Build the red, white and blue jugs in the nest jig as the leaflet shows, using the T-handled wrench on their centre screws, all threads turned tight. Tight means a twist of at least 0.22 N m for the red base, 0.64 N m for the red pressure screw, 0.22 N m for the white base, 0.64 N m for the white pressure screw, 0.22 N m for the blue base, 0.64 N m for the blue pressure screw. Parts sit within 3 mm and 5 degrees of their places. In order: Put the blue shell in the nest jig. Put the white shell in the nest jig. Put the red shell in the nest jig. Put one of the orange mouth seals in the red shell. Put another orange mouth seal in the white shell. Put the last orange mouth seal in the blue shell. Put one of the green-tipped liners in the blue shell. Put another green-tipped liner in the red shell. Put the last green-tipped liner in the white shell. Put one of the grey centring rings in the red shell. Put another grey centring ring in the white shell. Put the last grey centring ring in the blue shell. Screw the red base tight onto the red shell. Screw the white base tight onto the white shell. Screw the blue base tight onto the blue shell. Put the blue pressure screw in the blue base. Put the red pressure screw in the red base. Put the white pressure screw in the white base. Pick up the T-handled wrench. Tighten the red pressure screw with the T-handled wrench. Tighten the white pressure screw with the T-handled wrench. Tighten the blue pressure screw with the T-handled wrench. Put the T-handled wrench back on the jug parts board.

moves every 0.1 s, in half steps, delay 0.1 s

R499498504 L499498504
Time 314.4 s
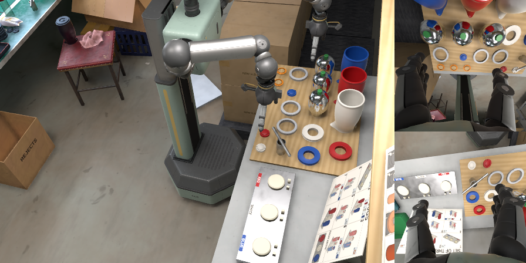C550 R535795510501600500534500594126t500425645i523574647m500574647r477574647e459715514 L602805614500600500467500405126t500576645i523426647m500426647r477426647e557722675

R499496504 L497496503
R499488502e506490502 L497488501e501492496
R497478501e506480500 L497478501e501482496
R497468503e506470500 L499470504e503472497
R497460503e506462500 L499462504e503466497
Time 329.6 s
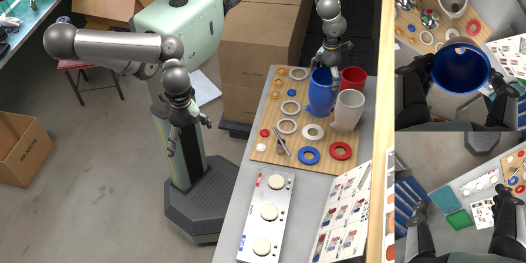C550 R462735432500600500568500573126t500425645i523574647m500574647r477574647e390654457 L590774519500600500528500404106t500563645i523444647m500439646r477443647e583682591

B521442464
B519447467
B517453471
B515460475
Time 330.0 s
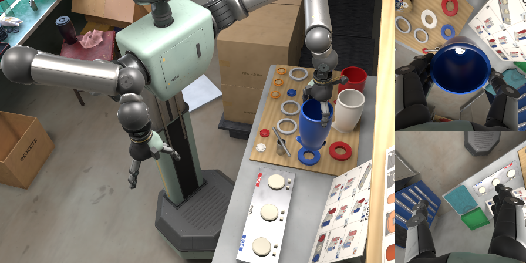C550 R438735408500600501575500566126t500425645i523574647m500574647r477574647e369654441 L574774482500600500518500402106t500563645i523444647m500439646r477443647e575682555

B512468480
B509476485
B506485491
B503494496
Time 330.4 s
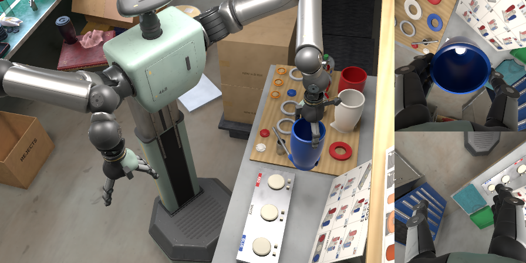C550 R426735398500600501578500563126t500425645i523574647m500574647r477574647e360654434 L566774466500600500513500401106t500563645i523444647m500439646r477443647e570682538

hold
hold
hold
hold
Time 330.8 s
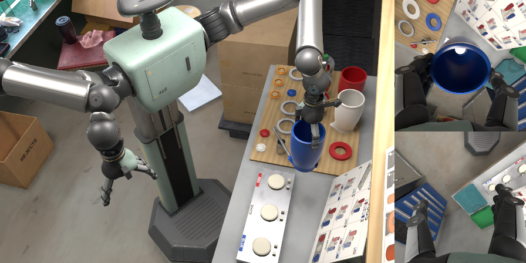C550 R427735399500600500578500563126t500425645i523574647m500574647r477574647e359654434 L567774467500600500513500401106t500563645i523444647m500439646r477443647e570682538

hold
Li500514501m500521502
hold
hold
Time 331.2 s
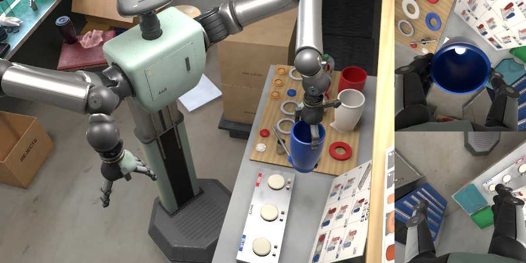C550 R426735398500600500578500562126t500425645i523574647m500574647r477574647e359654433 L566774466500600500513500401106t500563645i523444647m500439646r477443647e570682537

hold
L487504500500498500500
L473514493500496500500
L452528480500494500500
